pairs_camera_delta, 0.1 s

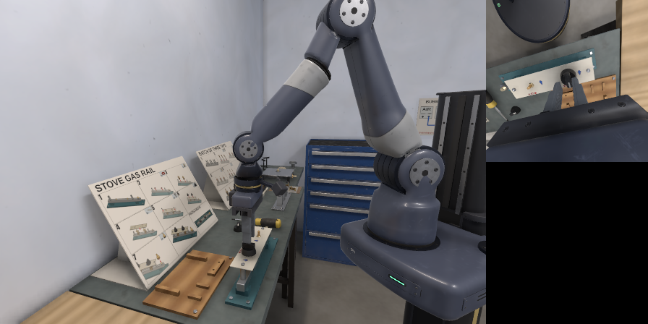R 14 183 618, 1 98 20, -30 20 -93, 22. Base. Camera 438, -2 -98 -20

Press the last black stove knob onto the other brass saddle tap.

position x=-2 y=-8 z=+21 rotation rx=-0.1 ry=-8.0 rz=-1.7 grip=+3 | base forward=+0 left=+0 turn_left=+0.0
